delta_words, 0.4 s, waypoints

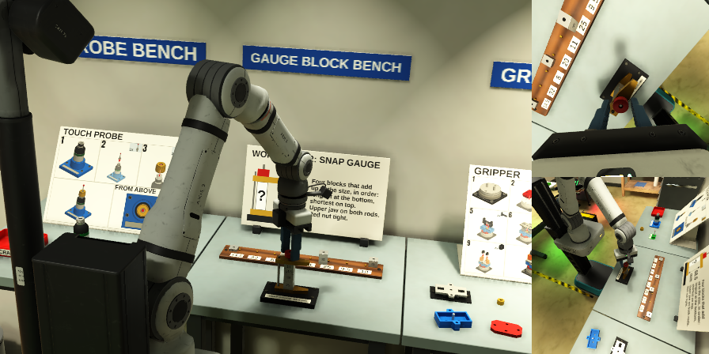R 79 724 1438, 0 100 0, 45 0 -89, 38. Camera 847, 1 35 94, 100 -3 0

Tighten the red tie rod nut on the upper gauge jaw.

R right 0 tipaway 0 close 36
